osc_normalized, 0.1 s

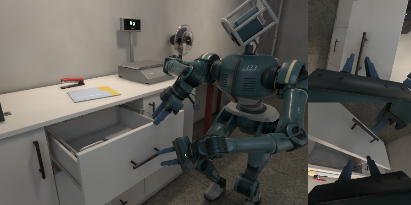R 611 -85 249, 37 -49 -79, 63 76 -18, 41. L 638 -27 110, 34 -83 -45, -1 -48 88, 32. Camera 1128 421 566, -67 -67 -33, -71 71 0

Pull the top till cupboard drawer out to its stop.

[0.008, -0.026, 0.029, 0.060, -0.033, -0.085, -0.48, 0.009, -0.069, -0.023, 0.000, 0.000, 0.000, 0.42]
